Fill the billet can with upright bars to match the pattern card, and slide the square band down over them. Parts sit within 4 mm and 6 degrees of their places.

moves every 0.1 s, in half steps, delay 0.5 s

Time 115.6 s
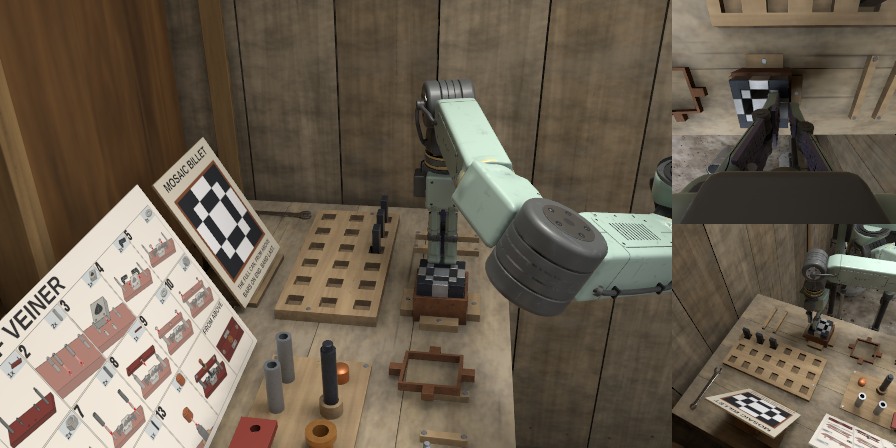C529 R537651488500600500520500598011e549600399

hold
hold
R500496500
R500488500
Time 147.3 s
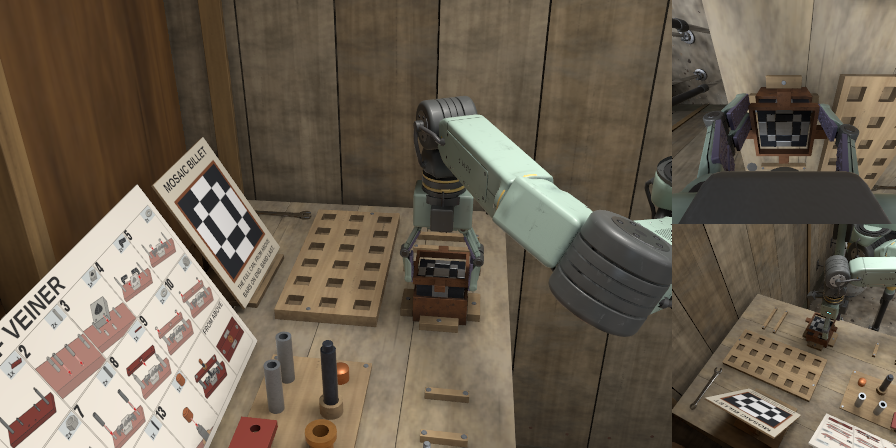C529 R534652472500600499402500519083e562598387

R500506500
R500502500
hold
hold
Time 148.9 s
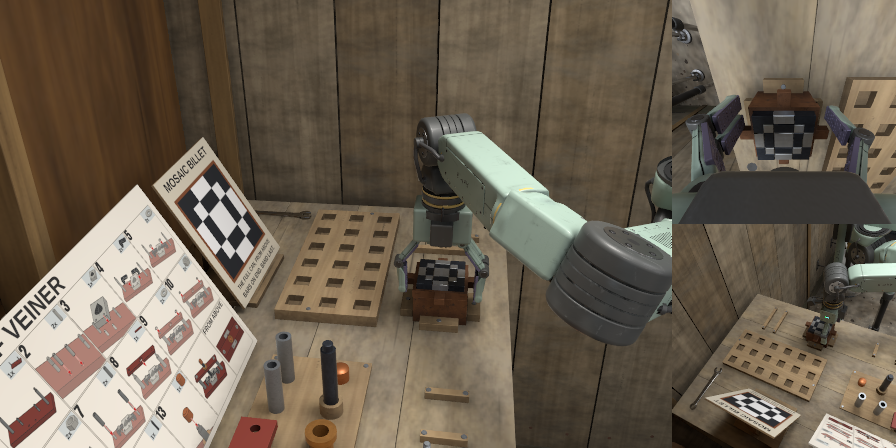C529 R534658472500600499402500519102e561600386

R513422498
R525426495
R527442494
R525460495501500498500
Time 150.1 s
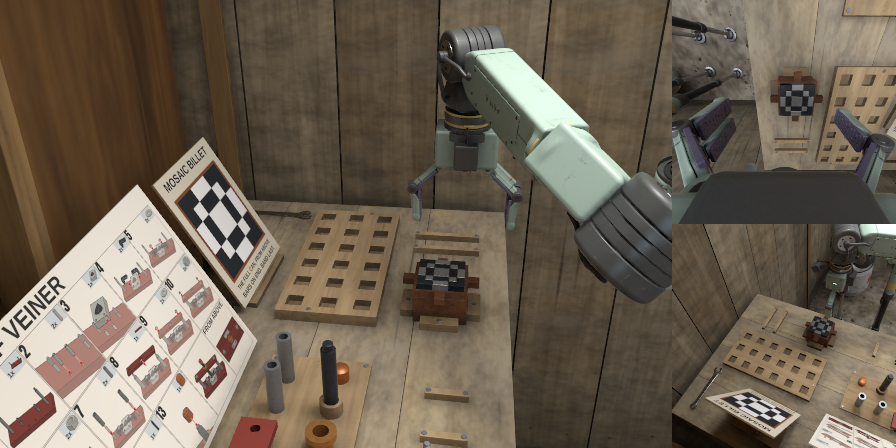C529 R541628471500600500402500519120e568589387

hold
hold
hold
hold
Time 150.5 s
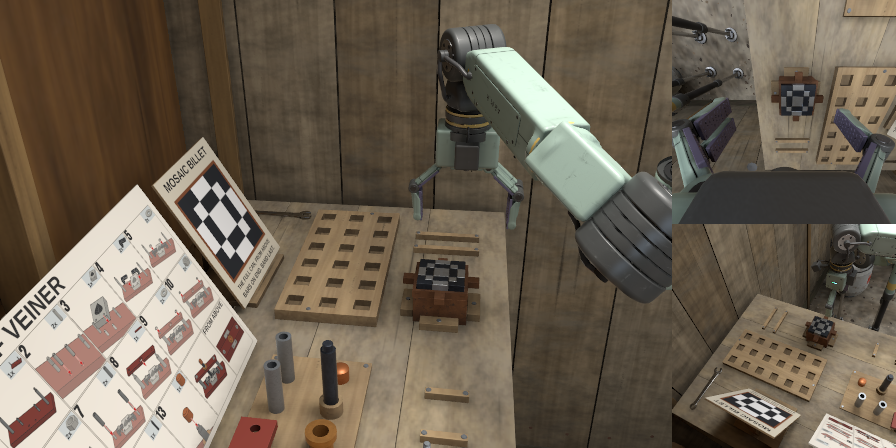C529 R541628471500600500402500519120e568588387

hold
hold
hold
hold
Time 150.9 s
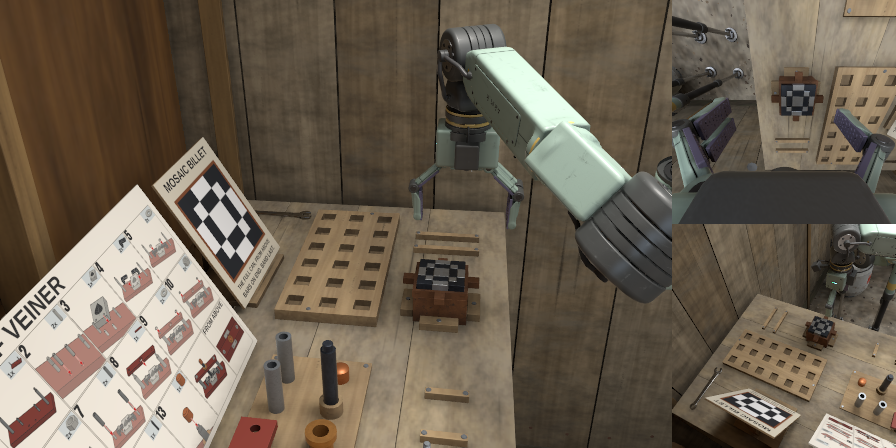C529 R541628471500600500402500519120e568588387

done
